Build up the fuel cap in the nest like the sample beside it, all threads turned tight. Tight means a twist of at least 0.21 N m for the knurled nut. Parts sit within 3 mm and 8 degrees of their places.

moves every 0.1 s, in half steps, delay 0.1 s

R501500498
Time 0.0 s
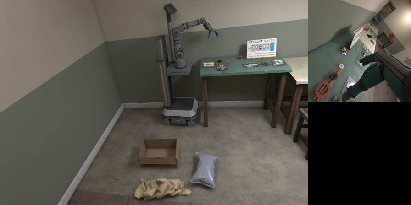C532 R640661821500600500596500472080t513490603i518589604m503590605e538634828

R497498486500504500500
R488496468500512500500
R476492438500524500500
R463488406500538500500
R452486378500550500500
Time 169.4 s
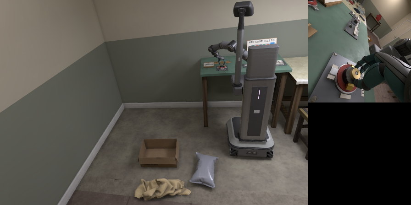C532 R653729773504600497583495444020t505524603i522558605m504554605e662663719

Rt507491501i499504500m501510500
Rt507493501i499502500m502509500
Rt504497501m501503500
R502498500500476500500t502500501m500499501
R502498500500436500500
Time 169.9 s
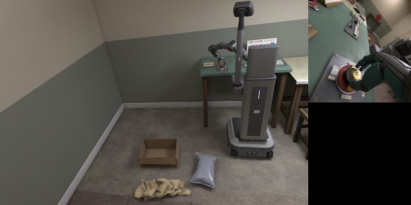C532 R653729773504600498583496444035t512515604i521563605m505564605e662663719

R502498500500398500500
R502498500500378500500
R501498498500394500500t500505500i500495500m500495500
R501498498500432500500m500494500
Rt500505500i500495500
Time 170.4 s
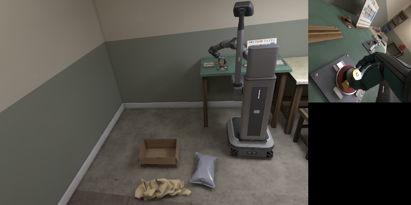C532 R654729773504600500600496497034t513516605i520563605m505562606e664653708

Rt500505500i500495500m500494500
Rt500505500i500495500m500494500
Rt500501500i499500500m500499500
Rt501510497i499496498m500495497
Rt502521493i498491497m500491495
Rt503527489i498487496m500487494
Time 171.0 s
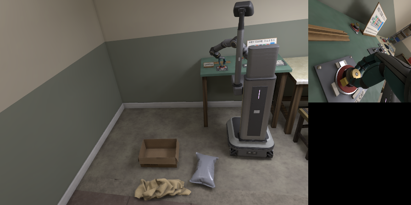C532 R653729773504600501598496517021t513522605i520556605m505555605e665650705

Rt503526490
R502500501500524500500i498487496
R503498503500564500500m499487494
R503500503500602500500
R503500503500622500500
R502498501498606500500
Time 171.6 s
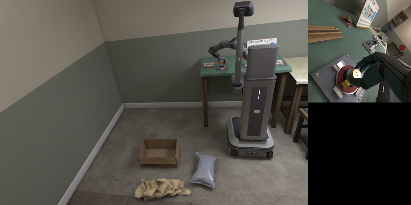C532 R653729773504600500600496497019t510523604i520555605m505555605e662655710

R505498503498568500500t511525490
hold
Rt516525491m500487495
R502498501
Rt517525491i497488496
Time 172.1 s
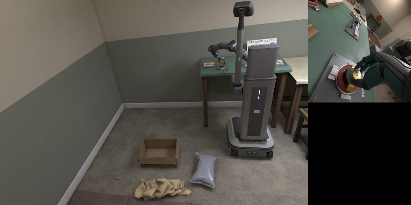C532 R653729773504600497583495445017t504525603i521555605m505554605e662663719

Rt513519494i498491497m500491496
Rt503506499i500496499m500498499
Rt497499500i501499500m500502501
Rt498498500i501500500m500503501
Rt499498500i500501500m500503500
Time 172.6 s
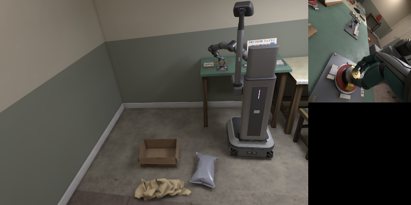C532 R653729772503600497583495444018t505524603i521556605m505554605e662663719

Rt500497499i500502499m500503499
Rt502493500i499505500m500505500
Rt506492501i499506500m500507500
Rt507495501i499504500m500505500
Rt506498501m500502500
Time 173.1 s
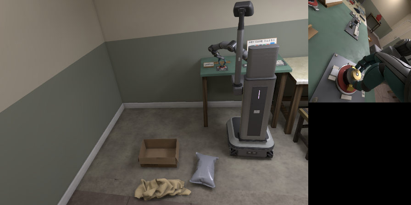C532 R653729773503600497583496444031t506517603i520561605m505561605e662663719

R502498500500492500500t504500500
R502498500500458500500
R501500498500416500500
R501498498500386500500
R500498498500380500500t501502500i500498500m501498500
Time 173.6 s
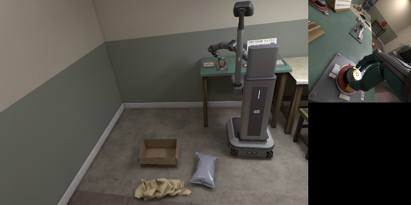C532 R654729773504600498589496455034t512516604i520563605m505563605e662660715

R500498498500412500500t501504500i500496500m501495500
R500500498500452500500m500495500
Rt500504500i500497500m500495500
Rt500503500i500497500m500495500
Rt500503500i500497500m500495500
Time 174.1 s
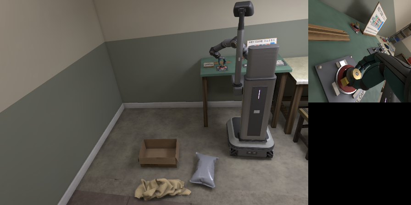C532 R653729773504600500598496517027t513519604i520559605m505558605e665651705

Rt500503501i500496501m500501500
Rt500499500i500501500m500499499
Rt501509498i499497499m500494498
Rt502518494i499492497m499489496
R502498500500508500500
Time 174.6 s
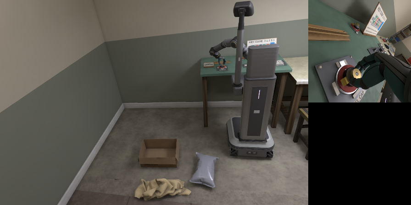C532 R653729773504600500598496517023t513521604i520557605m506556605e665651705

R502498501500542500500t501517495i499491498m499489496
R503498503500584500500
R503498503500614500500t502518494
R502498501500620500500t505521493i498491497m500488495
R502498501500588500500t508524492i498490497m500486495
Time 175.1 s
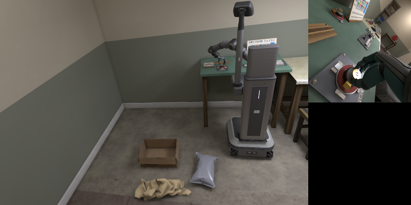C532 R653729773504600499596496471019t508523604i520555605m505555605e662657712

Rt510524491i498488496
Rt513524491m500487494
Rt514523491m499487494
hold
hold
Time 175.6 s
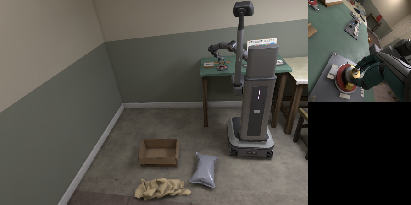C532 R653729772504600497583495445015t507526603i520556605m505552604e662663718

Rt509516495i498490497m500494497
Rt503504499i499497499m501499499
Rt500499500i500501500m501501500
Rt500499500i500501500m500501500
Rt501498500i500502500m500501500
Rt501498500i500502500m500502500
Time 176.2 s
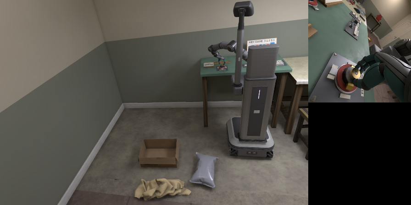C532 R653729772503600497583496444019t506524603i520558605m505554605e662663718

Rt503493500i500506500m500507500
Rt505490501i500507500m501510500
R502500501500500500500t505492501i500504500m501511500
Rt504496501m501505500
R502496500m500501500
